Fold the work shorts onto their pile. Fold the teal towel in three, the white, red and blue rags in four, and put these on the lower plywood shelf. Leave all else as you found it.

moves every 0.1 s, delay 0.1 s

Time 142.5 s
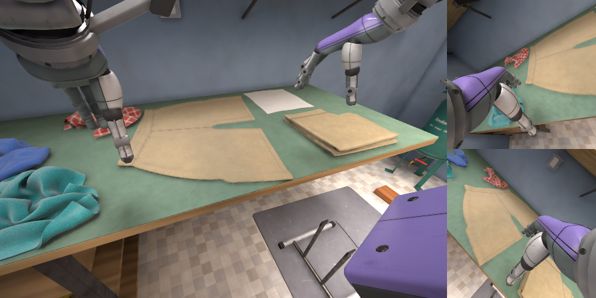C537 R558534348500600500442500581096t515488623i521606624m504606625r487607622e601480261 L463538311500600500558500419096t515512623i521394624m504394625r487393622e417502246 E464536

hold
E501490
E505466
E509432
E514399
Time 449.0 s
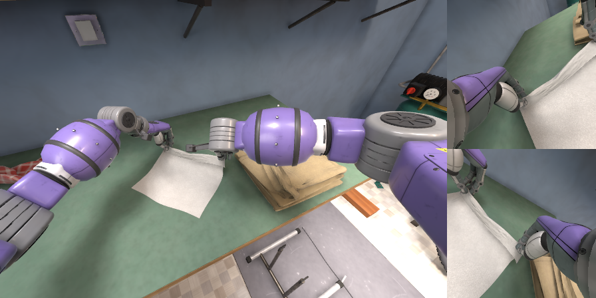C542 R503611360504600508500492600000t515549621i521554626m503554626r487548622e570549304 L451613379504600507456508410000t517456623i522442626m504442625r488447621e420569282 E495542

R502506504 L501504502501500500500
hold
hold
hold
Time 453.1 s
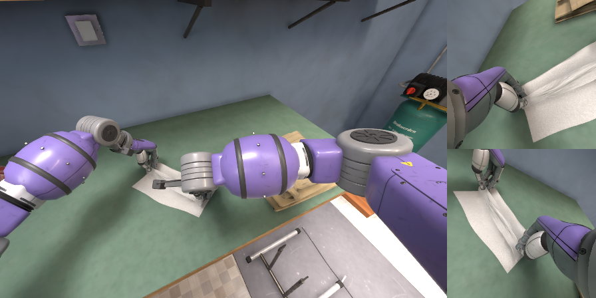C542 R486619328495599490500510600000t515549621i521554626m503554626r487548622e563557303 L439620358495599490457489410000t517456623i522442626m504442625r488447621e407571271 E495542

R500506501505500497500 L500504501505500497500
R500505501505500497500 L500503502505500498500
L500502501503500499500
R501501500
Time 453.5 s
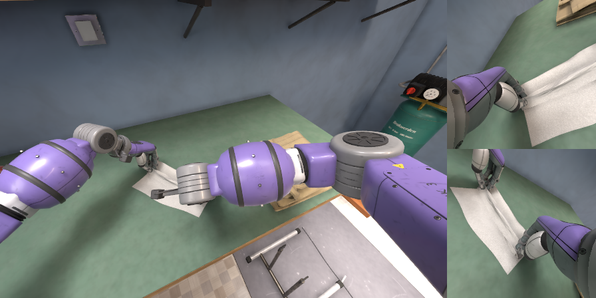C542 R486621328499600497500503600000t514549621i521554626m503554626r487548622e561558303 L439621359498600496457496410000t517456623i522442626m504442625r488447621e405572269 E495542

hold
hold
hold
R500500500501500500500
L501501500501500499500
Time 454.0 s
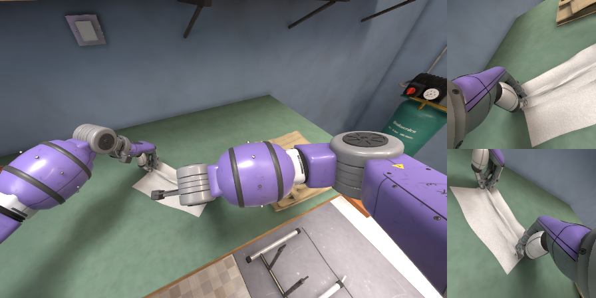C542 R486621328499600497500503600000t514549621i521554626m503554626r487548622e561558303 L439621358498600496457496410000t517456623i522442626m504442625r488447621e405572269 E495542

L501502500502500499500
L501503499503500499500
L501503499504500498500
L501503499
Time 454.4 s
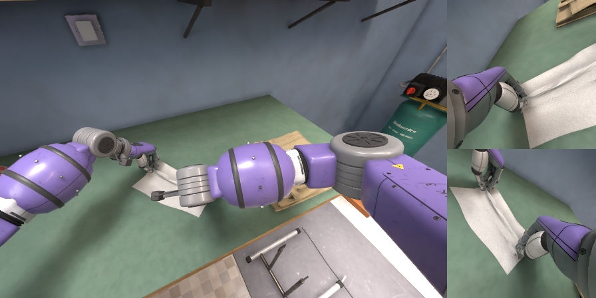C542 R486621328499600497500503600000t514549621i521554626m503554626r487548622e561558303 L440622358501600501457501410000t517456623i522442626m504442625r488447621e404574267 E495542

hold
hold
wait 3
L500502501
hold
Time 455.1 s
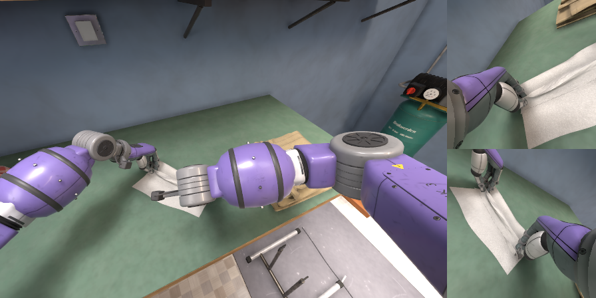C542 R486621328499600497500503600000t514549621i521554626m503554626r487548622e561558303 L440622358501600501456502410000t517456623i522442626m504442625r488447621e404574266 E495542

L500503500
hold
hold
L500503500500500500500
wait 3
L499504499t501483492i498515494
L499504498t500493497i499509497m500504499r500497500
L499503497t499507501i499501499m500499500r500493500
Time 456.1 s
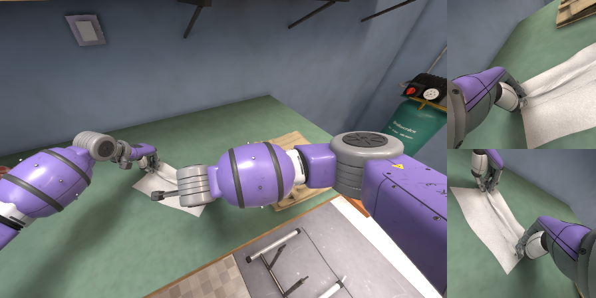C542 R486621328499600497500503600000t514549621i521554626m503554626r487548622e561558303 L440623359501600502456502410000t517456623i521441626m504442625r488447621e404574266 E495542

L498503497t499511502i500498500m500498501r500492500
L498504497t499513502i500496500m500495501r500493500
L498502498t499512502i500494500m500495501r500495500
L498502497t499512501i500493500m500493500r500496500
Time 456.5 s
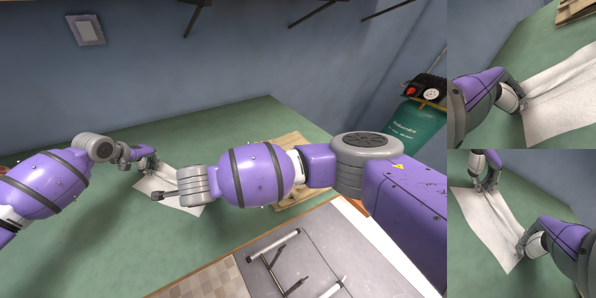C542 R486621328499600497500503600000t514549621i521554626m503554626r487548622e561558303 L440623358501600502456502410008t516464624i521441625m504441625r488439621e404574265 E495542

Lt499511501i500494500m500493500r500497500
L499503497t499511500m500493500r500496500
L498503497t499510500
L498503496t500511500i500497500m500497500r500496500
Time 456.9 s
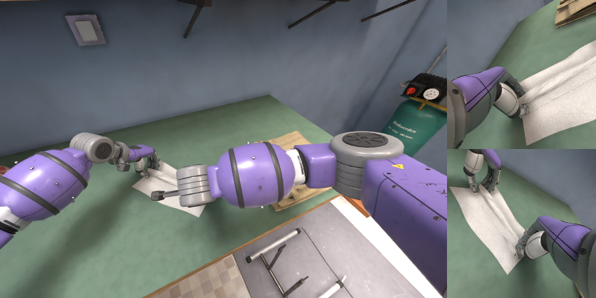C542 R486621328499600497500503600000t514549621i521554626m503554626r487548622e561558303 L439623357501600502456502410026t515473624i521433625m504432625r488434621e403574265 E495542

L498503497i500498500m500498500r500497500
L498504497t500509500i500496500m500496500r500496500
L498504497t500507501
L498504496t500509501i500496500m501495500r500496500
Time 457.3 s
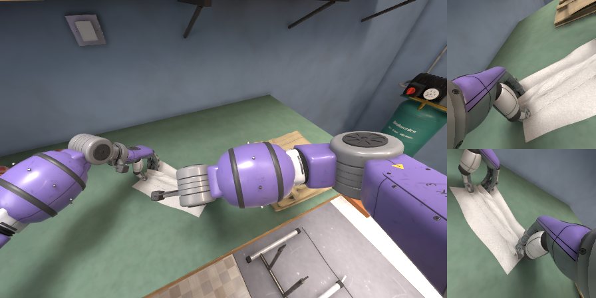C542 R486621328499600497500503600000t514549621i521554626m503554626r487548622e561558303 L439623356501600502456502410036t515480623i521430625m504428625r488430621e402574264 E495542

L498504496i500496500
L498504497t501509501i500496500m500494501r500496500
L498504497m500496501
L498504496t501510500i500497500r500496500
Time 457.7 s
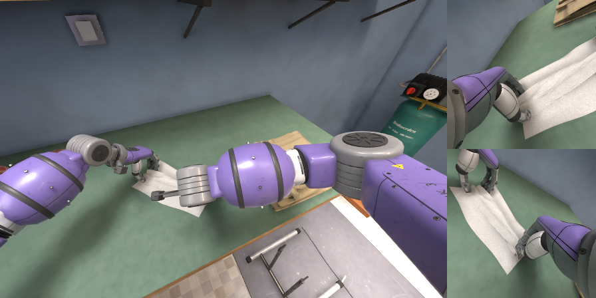C542 R486621328499600497500503600000t514549621i521554626m503554626r487548622e561558303 L438623355501600502457502410043t515483624i521426625m505424625r488426621e402574263 E495542

L498505496t500509500m500498500
hold
L499504497t500506500m499500499
Lt500503501i500501500r500501500
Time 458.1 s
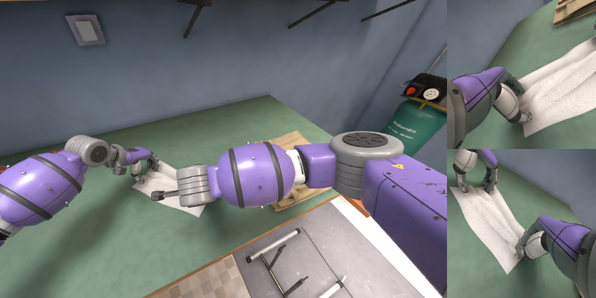C542 R486621328499600497500503600000t514549621i521554626m503554626r487548622e561558303 L438623354501600502456502410049t515486624i521423625m504421625r488422621e401574262 E495542

Lt500493500i500504500m500502500r500505500
Lt501485499i500508499m500504500
Lt501479496i500510498m500506499r500504500
Lt501484497m500505499r500503500
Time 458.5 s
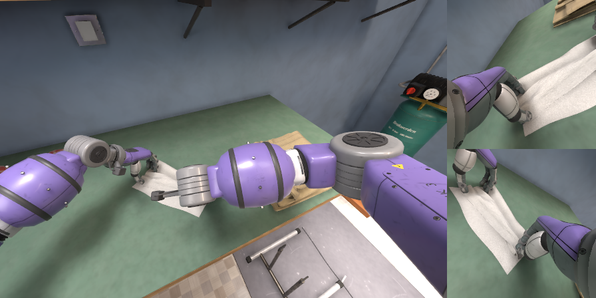C542 R486621328499600498500502600000t514549621i521554626m503554626r487548622e561558303 L438623354501600501456502410039t515480624i521429625m504424625r488427621e401574262 E495542

Lt500493499i500503500m500504500r500505500
Lt499502502r500505500
Lt499505502m500503501r500504500
Lr500503500
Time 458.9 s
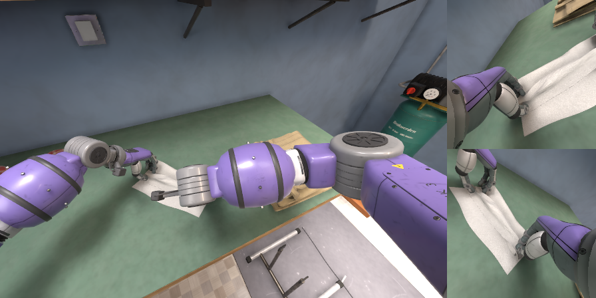C542 R486621328499600497500503600000t514549621i521554626m503554626r487548622e561558303 L438623354501600502456502410024t516469623i521433624m504428625r488433621e401574262 E495542

R500500500499500500500 L499503499t499507501i500497501m500500501r500499500
R499498499498500501500 Lm501500500r500497500
R499497498498500501500e501496501 L498504498t499513501i500490501m500494500r500489500
R498497497498499501500e500495502 Lt500507501i500496500m500499500r500495500
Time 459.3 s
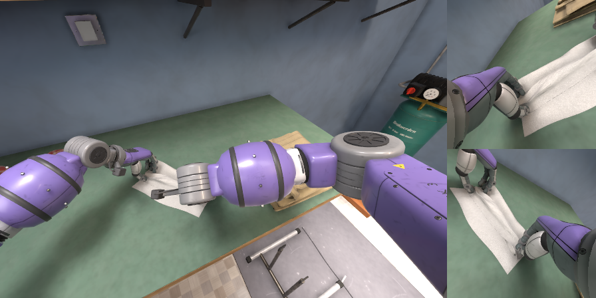C542 R486620328498600496500504600000t514549621i521554626m503554626r487548622e561558303 L438623354501600502456502410028t515473623i521431625m504428625r488431622e401574262 E495542

R498497496497499501500 L499504497t500513501i500491500m500494500r500492500
R498497496497500501500 L499504497t500510501i500496500m500498500r500499500
R498498496497500501500 L498504497t500517501i500490500m500492501r500494500
R497499495498500501500 L498504497t500513501i500497500m500496501r500499500
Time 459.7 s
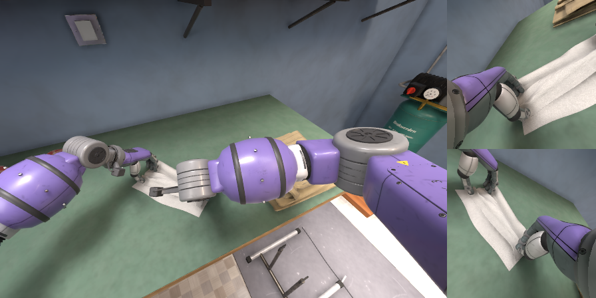C542 R485619326496600491499509600000t514549621i521554626m503554626r487548622e562556304 L437623353501600502456502410043t515480624i521422625m504423625r487423622e400574262 E495542

R497500493 Lt500518500i500495500m500490500r500494500
R496500493499500500500 L499504497t500513500i500501500m500494500r500498500
R496500492 Lt500517499i500496500m500490500r500494500
R496500492 L498504497
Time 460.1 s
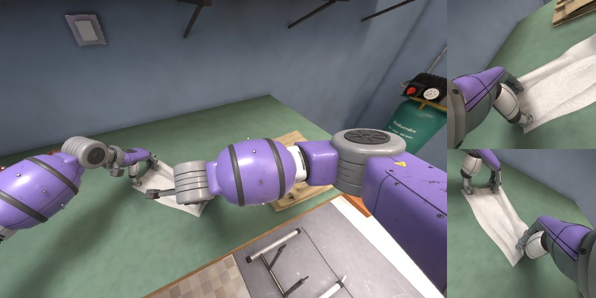C542 R483619323496599490499510599000t514549621i521554626m503554626r487548622e561557304 L437623353501600502456502410061t515492624i521418625m504415625r487418622e400574261 E495542

R496501492 L498504497t501512499i500496500m500493500r500495500
R496501493 L498504496t501511499i500496500m500495499r500496500
R496501493 Lt501507500i500501500m500497500r500498500
R497501493 Lt500494501i500505500m500503500r500505500
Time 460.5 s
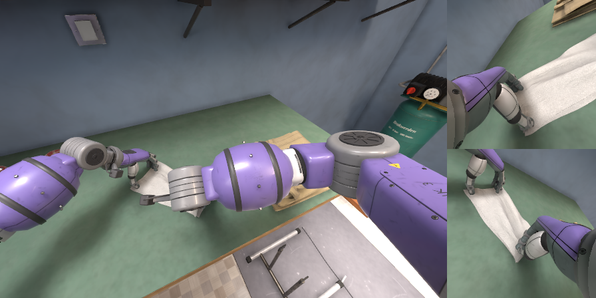C542 R482619320496599490499510599000t514549621i521554626m503554626r487548622e559558304 L437623352501600502456502410073t515499624i521414625m504408625r487413622e399574260 E495542

R497501493 L499504498t501483500i500510499m500507500
R497500494 L499504497t501473499i499513499m500509500
R498500497 Lt501477499m500507500r500503500
Lt501485499i500505500m500506500r500505500
